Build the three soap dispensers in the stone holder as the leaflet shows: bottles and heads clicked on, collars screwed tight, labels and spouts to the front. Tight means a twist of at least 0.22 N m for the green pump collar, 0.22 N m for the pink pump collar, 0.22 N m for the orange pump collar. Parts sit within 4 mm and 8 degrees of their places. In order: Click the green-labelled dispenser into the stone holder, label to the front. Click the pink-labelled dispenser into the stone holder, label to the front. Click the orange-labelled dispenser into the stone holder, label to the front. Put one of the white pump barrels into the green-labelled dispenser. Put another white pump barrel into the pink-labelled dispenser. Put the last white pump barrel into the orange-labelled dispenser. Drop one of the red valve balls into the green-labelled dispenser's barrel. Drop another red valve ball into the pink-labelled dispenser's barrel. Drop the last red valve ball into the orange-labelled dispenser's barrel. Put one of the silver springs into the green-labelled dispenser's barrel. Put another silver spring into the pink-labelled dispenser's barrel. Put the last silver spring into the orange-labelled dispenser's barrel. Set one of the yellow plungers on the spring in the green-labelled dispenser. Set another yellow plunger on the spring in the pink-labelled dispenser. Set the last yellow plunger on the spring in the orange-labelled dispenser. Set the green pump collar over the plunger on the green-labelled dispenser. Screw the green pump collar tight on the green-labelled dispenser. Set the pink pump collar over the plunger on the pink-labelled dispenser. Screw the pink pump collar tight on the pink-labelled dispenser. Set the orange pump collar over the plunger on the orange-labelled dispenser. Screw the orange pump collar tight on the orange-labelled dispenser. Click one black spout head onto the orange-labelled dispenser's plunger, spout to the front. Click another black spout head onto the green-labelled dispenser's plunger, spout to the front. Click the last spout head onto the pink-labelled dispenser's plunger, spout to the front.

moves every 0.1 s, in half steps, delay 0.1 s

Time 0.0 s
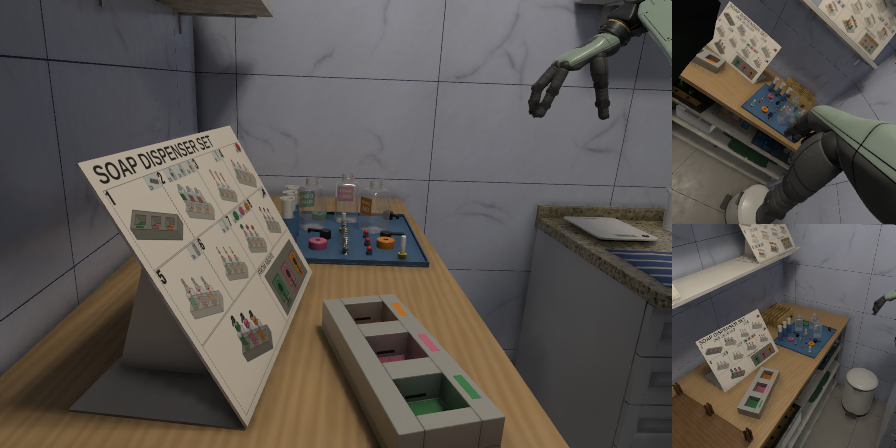C517 R628507519500600500400500503115t519487648i527625649m505626650r484626645e658487446

hold
R487500490500502500500
R467500477500504500500
R445500460500508500500
R427500448500510500500
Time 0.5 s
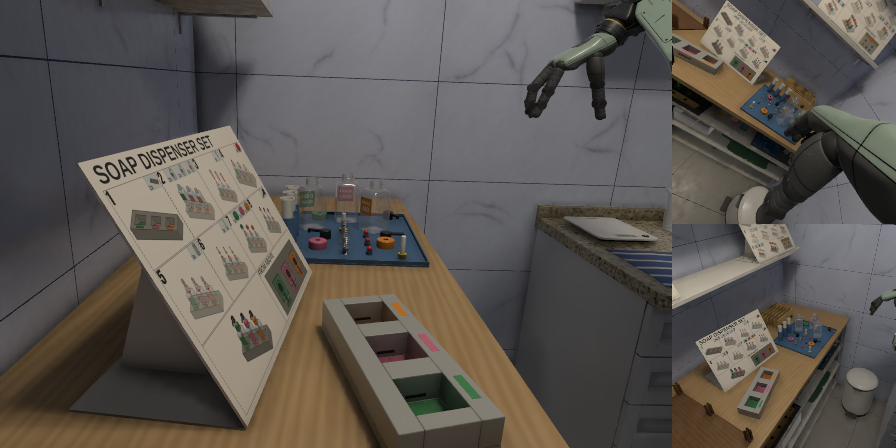C517 R624507516500600500400500506115t519487648i527625649m505626650r484626645e656489444

R417500441500510500500
R417500441500510500500
R417502441498512501500
R417502441498512501500
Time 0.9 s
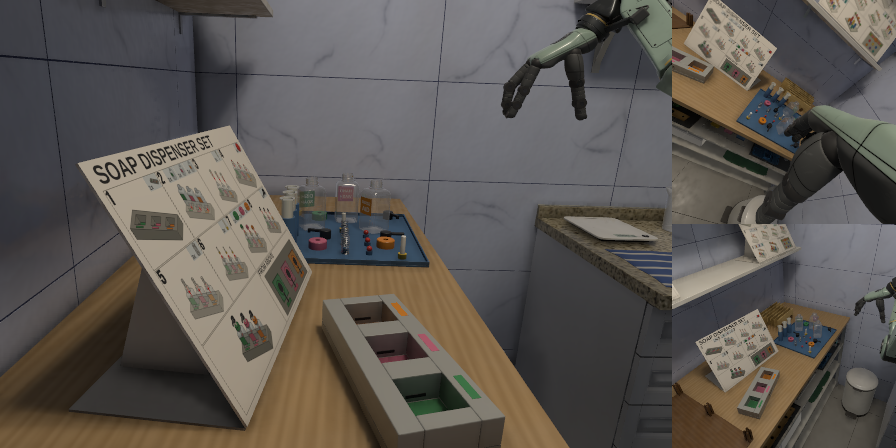C517 R606507503501600500401501514115t519487648i527625649m505626650r484626645e649496435

R416500442501510502500
R416500442501510502500
R417500441498512501500
R417500441498512501500
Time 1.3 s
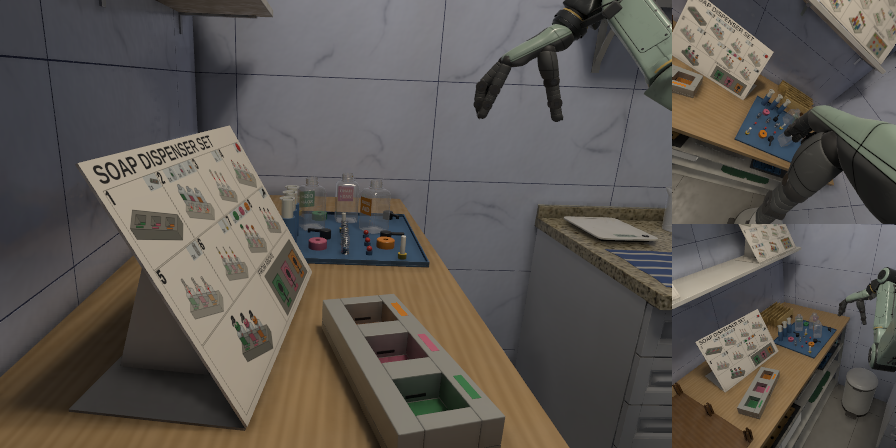C517 R587507490501600500403500523115t519487648i527625649m505626650r484626645e641501425

R417500441501510502500
R417502441501510502500
R418500443500512500500
R422500446500510500500
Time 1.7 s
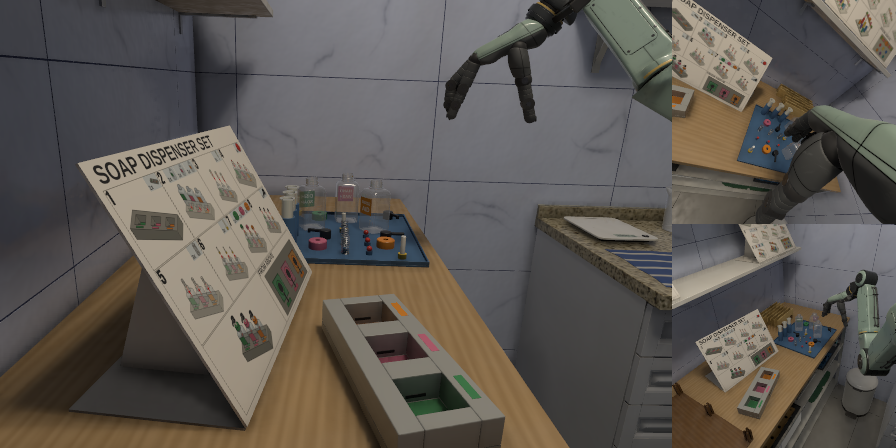C517 R569507477501600500405500531115t519487648i527625649m505626650r484626645e635503416

R435500453499508503500
R453502465499506503500
R473500481501504502500
hold
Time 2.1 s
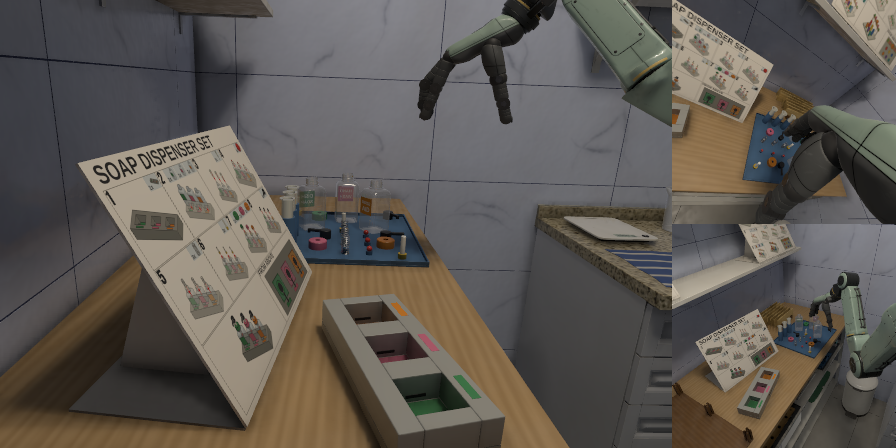C517 R556507468500600500407500537115t519487648i527625649m505626650r484626645e629504411

hold
hold
R500500500
hold
B500500495
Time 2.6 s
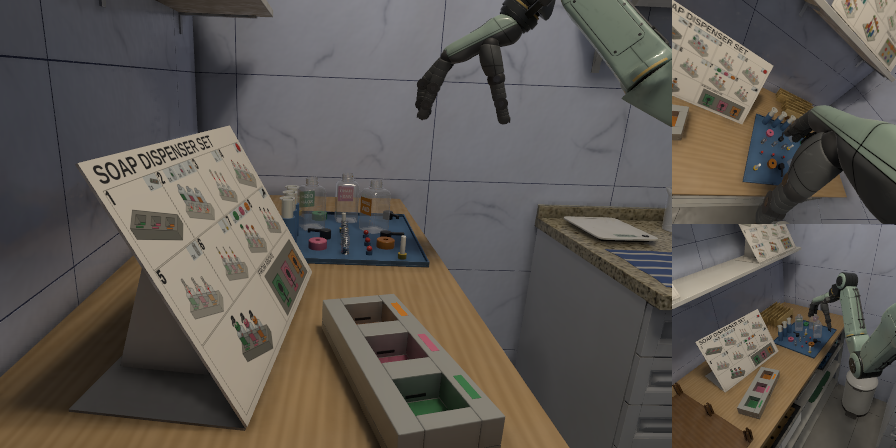C517 R556507468500600500407500537115t519487648i527625649m505626650r484626645e629504410

B500500487
B500500478
B500500471
R503500503 B500500463
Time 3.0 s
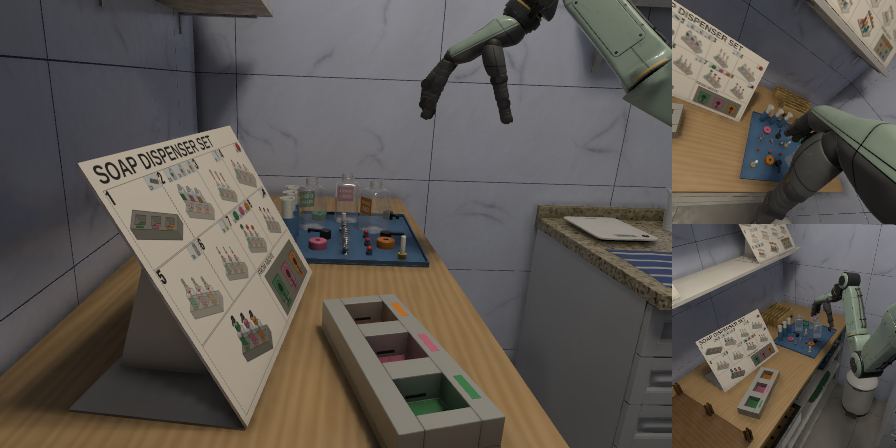C517 R559507472500600500408500540115t519487648i527625649m505626650r484626645e630504412

B500500456
B500500451
B500500446
B500500441
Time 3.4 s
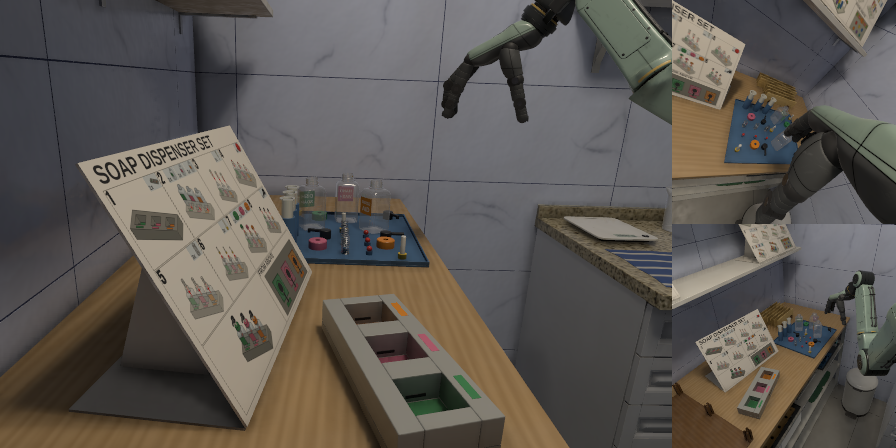C517 R572507486500600500414500552115t519487648i527625649m505626650r484626645e635504418

B500500437
B500500435
B500500434
B500500434
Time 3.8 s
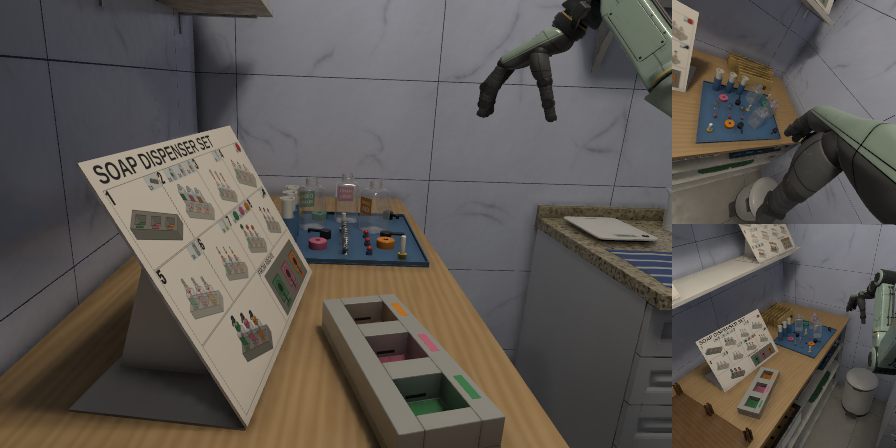C517 R595507504500600500426500567115t519487648i527625649m505626650r484626645e643504425

B500500435
B500500437
B500500440
B500500443
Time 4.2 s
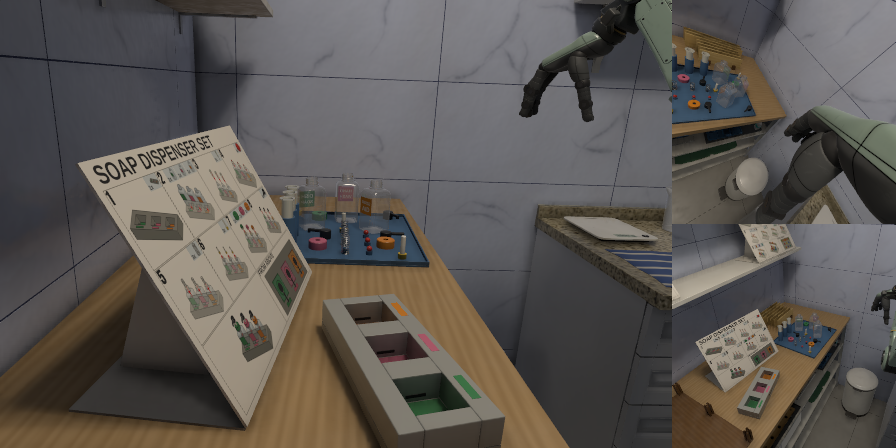C517 R622507518500600500440500580115t519487648i527625649m505626650r484626645e654504430

B500500448
B500500454
B500500461
B500500468
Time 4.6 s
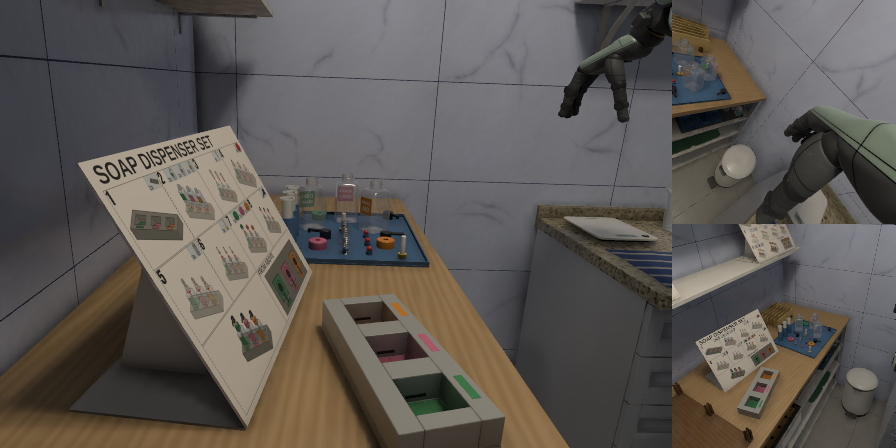C517 R645507525500600500454500589115t519487648i527625649m505626650r484626645e662504433

B500500476
B500500484
R496500500
B503500503
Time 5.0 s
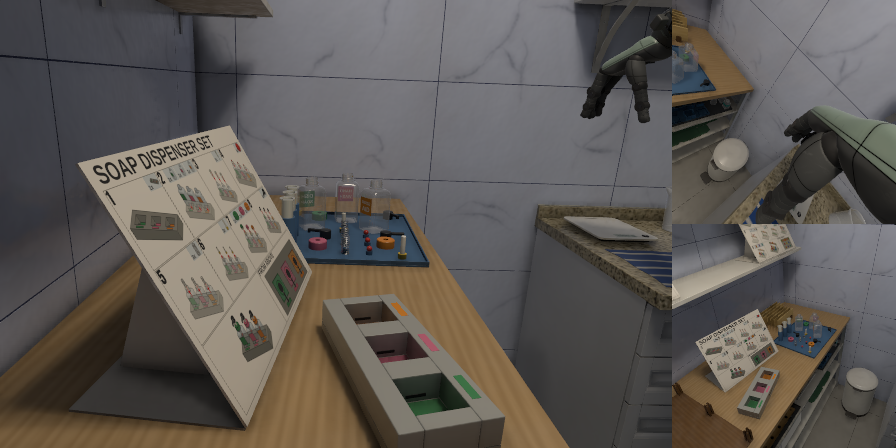C517 R657507527500600500461500592115t519487648i527625649m505626650r484626645e667504434

B509500514
B518500526
R495502502 B526501538
B533501548
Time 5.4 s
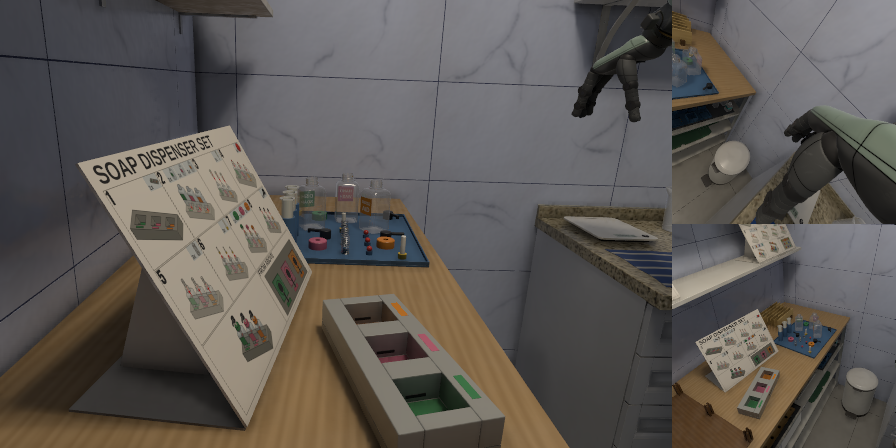C517 R649507528499600501458499591115t519487648i527625649m505626650r484626645e662504437

B538502554
R496500500 B541502558
B542502560
B541502558
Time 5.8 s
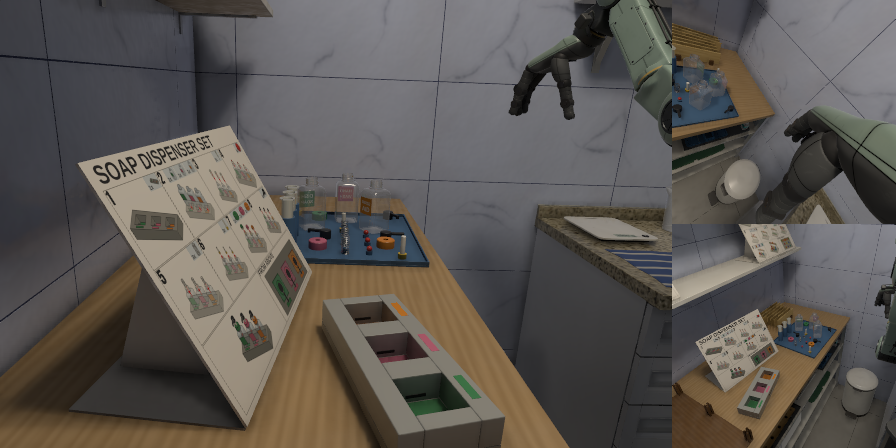C517 R612507533500600500444500583115t519487648i527625649m505626650r484626645e641504444

B538502555
R501498498 B533502548
B528501539
B521501528
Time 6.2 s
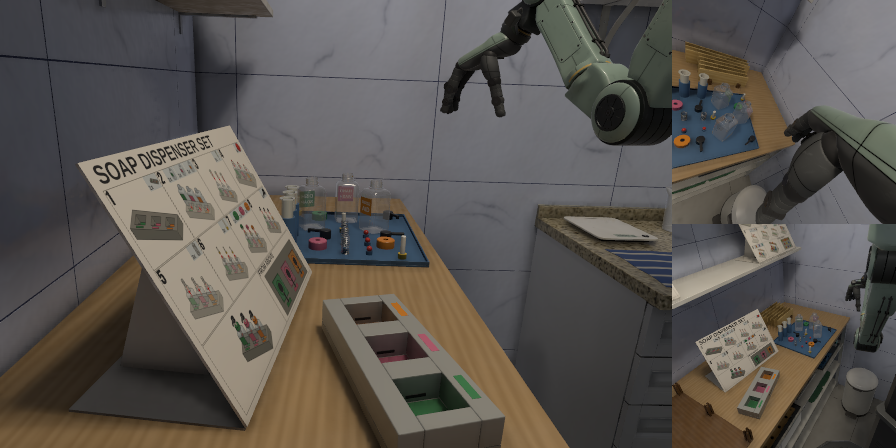C517 R574508532500600500431500572115t519487648i527625649m505626650r484626645e617504449

R506498500 B512501518
R507498502
hold
hold
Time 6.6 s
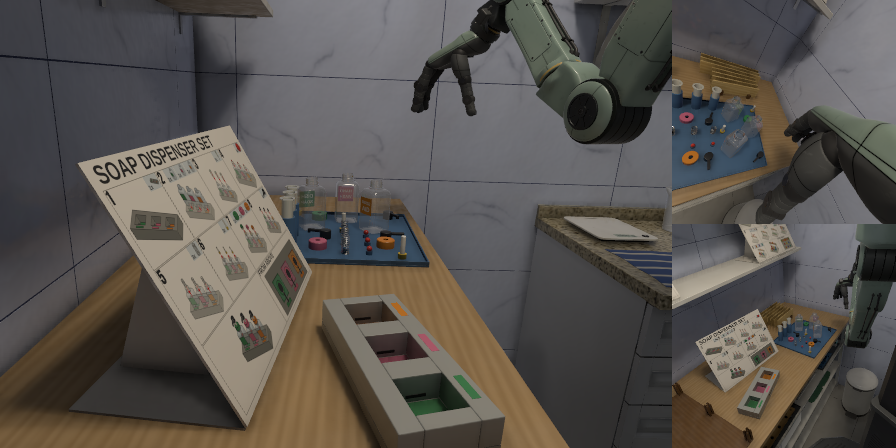C517 R561508530500600500427500568115t519487648i527625649m505626650r484626645e609504450

hold
hold
hold
hold
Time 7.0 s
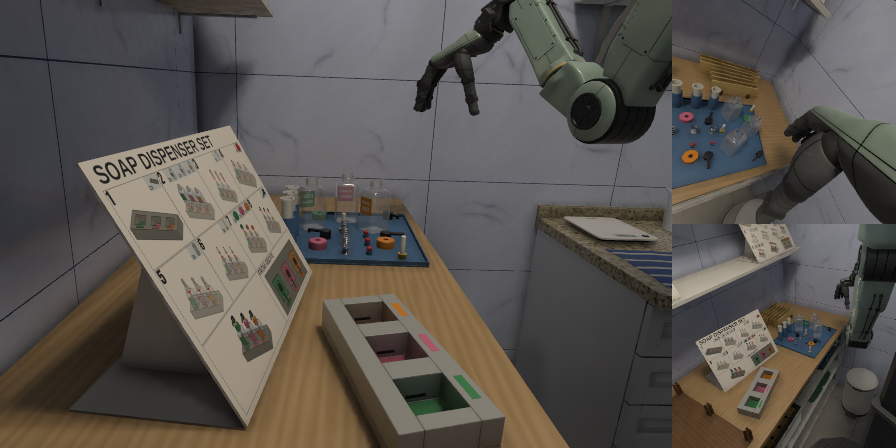C517 R562507530500600500427500568115t519487648i527625649m505626650r484626645e610504450

hold
B500500500
Ri501500500r500496501
Ri502500500m501500500r499473498
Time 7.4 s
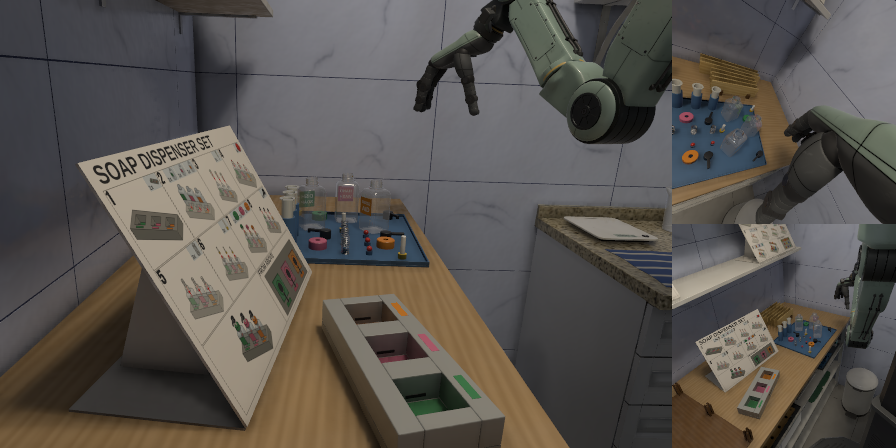C517 R562507530500600500427500568115t519487648i527625649m505626650r484626645e609504450

Ri503500500m502500500r501433476
Rm503500500r503431446
Rr503458440
Rr502489461
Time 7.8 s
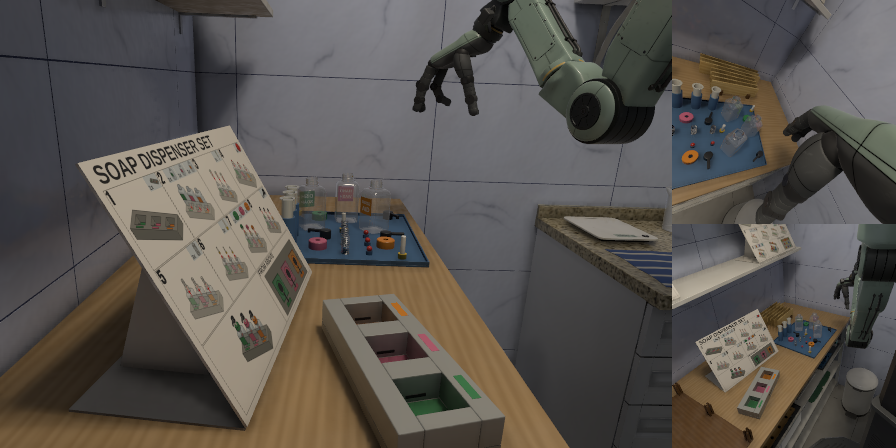C517 R562507530500600500427500568115t519487648i530625649m507626650r485559620e609504450

Rr500501487
Rr500500496
R493502501500498500500t500502501i500495501m500498500
R472510502500492500500t500506501i500492501m500494500
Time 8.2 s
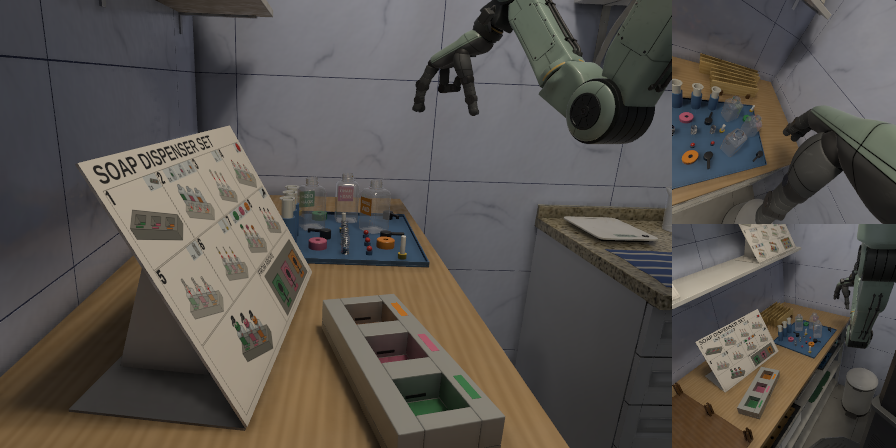C517 R562507530500600500427500568115t519487647i530625649m508626650r486549582e609504450

R449520501500488500500t500509501i500490500m500491500
R431528502500484500500t500511501i500490500m500490500
R424530504500480500500t500509501i500490500m500489500
R422530502501480501500t500506500i500490500m500489500
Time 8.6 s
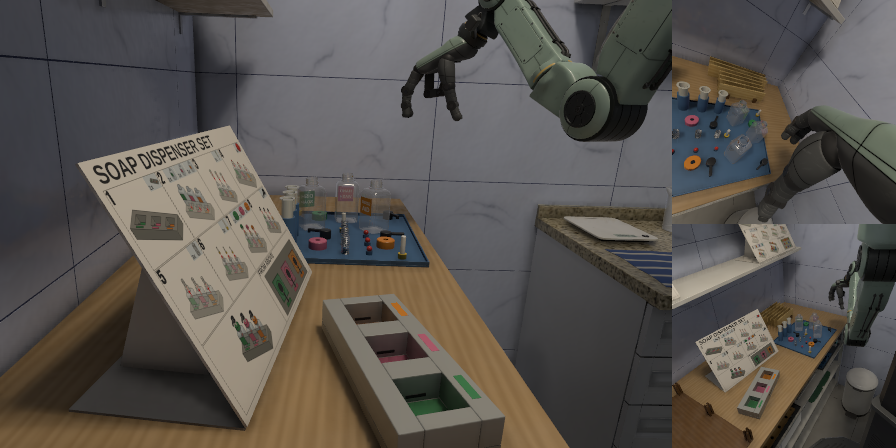C517 R552511530500600500421500562100t520495648i530613650m508617650r486548580e606503451

R422530502501480501500t500503498i500489500m500489500
R424532504501480501500t500502498i500489500m500490500
R422530505501480501500t500506500i500489500m500490500
R421532503500480503500t500509500i500490500m500489500
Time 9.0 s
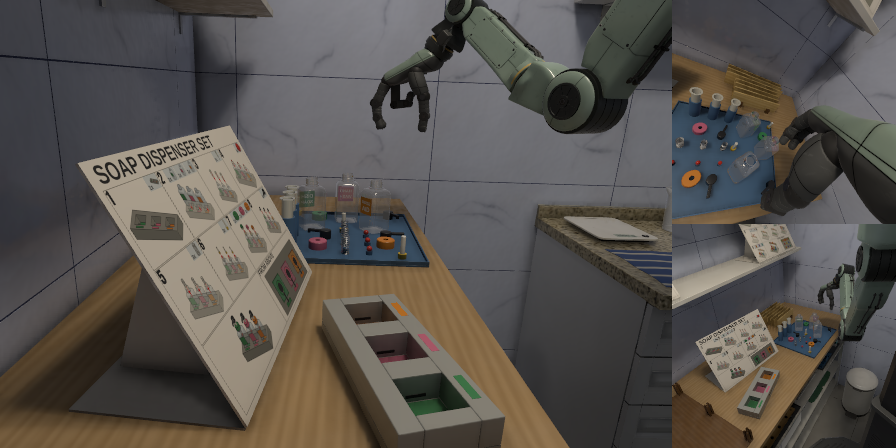C517 R535518531501600500413501549079t520503649i530599650m508603650r486548580e600500454

R421530503500480503500t500511500i500495500m500489500
R424530504501480501500t500511500i500495500m500495500
R424530504501482501500t500511500m500495500
R422532502501482501500t500511500
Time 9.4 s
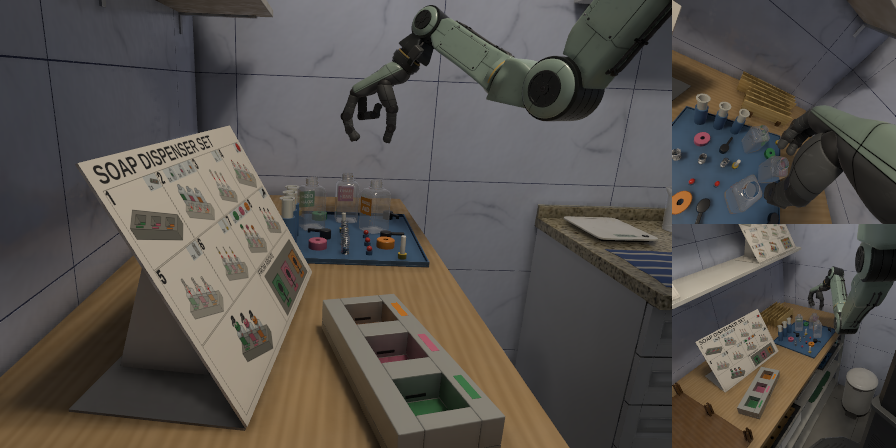C517 R518525532501600500406501535056t520515649i530590650m508590650r486548580e592495458

R424530504501480501500t500506499i500495499m500495499r500500499
R422530505501480501500t500499500i501499500m500499500
R425530505500482503500t499500500
R433532502501482504500t500508499i500498499m500497499
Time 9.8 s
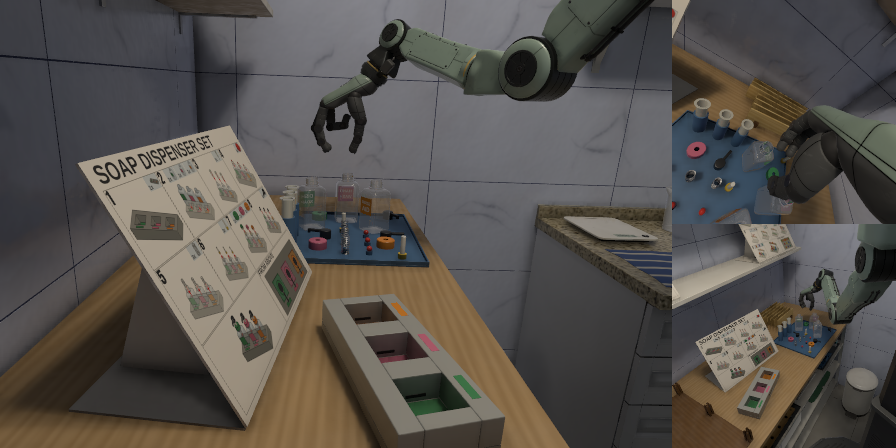C517 R501532533501600500402501520043t520523648i530585650m508586649r486548580e582487464

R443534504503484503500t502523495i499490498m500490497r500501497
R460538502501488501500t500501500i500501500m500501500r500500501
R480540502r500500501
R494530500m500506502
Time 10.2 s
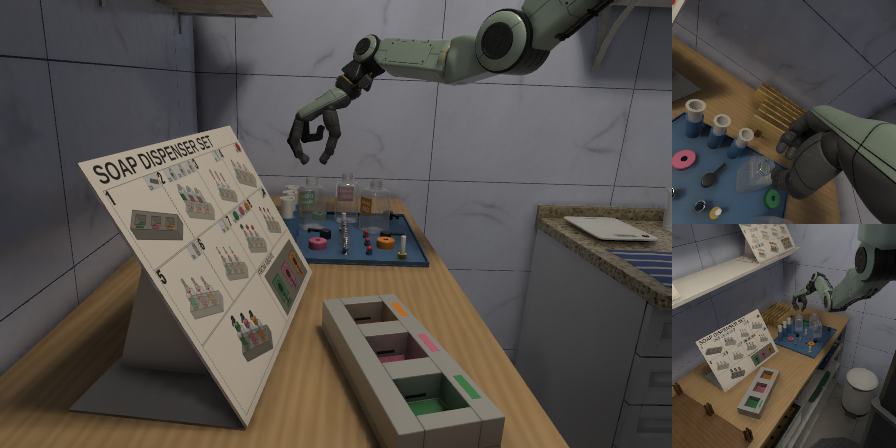C517 R489540533501600500400501509024t521537646i530580649m508581648r486549578e574477470

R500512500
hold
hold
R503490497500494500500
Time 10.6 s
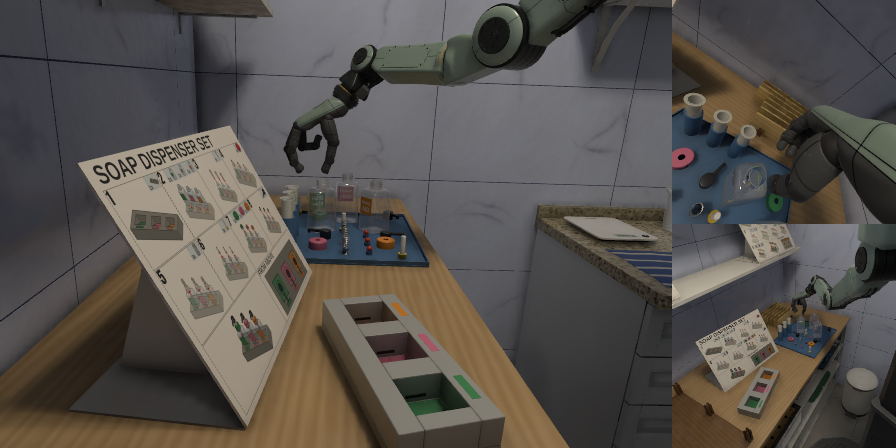C517 R488544533500600500400500508041t519526648i531586650m508587650r486548580e573476470

R509482495500488500500
R516482491500482500500
R523490486500476500500
R524496485500474500500
